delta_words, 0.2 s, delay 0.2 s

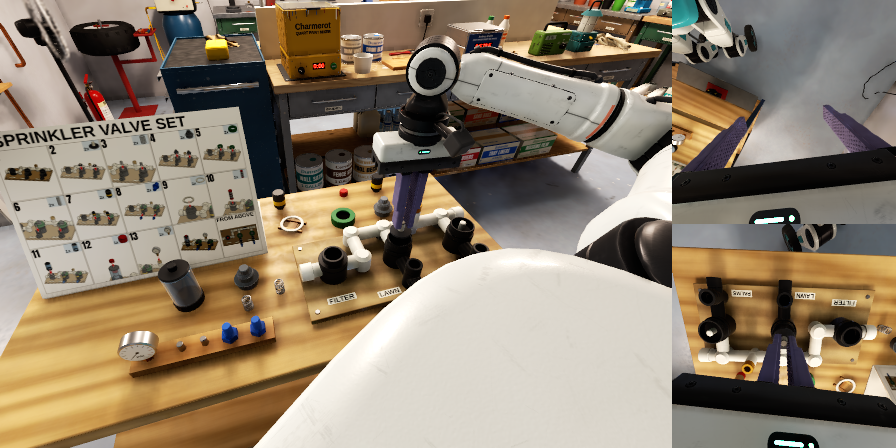R 123 366 419, 0 100 0, -98 0 -17, 10. L -494 150 -244, 0 100 0, -64 0 -77, 128. Base. Head -50 42. Camera 488, 0 67 74, 100 0 0

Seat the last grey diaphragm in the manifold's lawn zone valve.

R right 1 down 32 tipaway 0 close 10 L right 0 B500500500 E501500
